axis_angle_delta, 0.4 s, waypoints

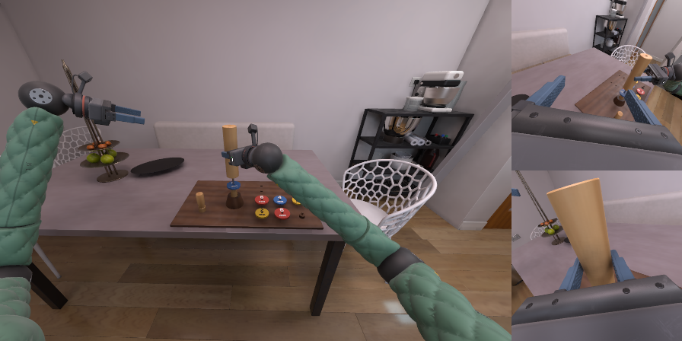R 703 292 253, 56 80 -22, 82 -58 0, 49. L 625 601 383, 76 -57 -31, -62 -78 -7, 110. Camera 148 32 492, 85 25 -46, 28 -96 0

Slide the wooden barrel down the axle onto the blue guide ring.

right position: 0.0 0.0 -3.9; gripper: 3.6
left rotation: 0.58 -0.81 0.10 0.1
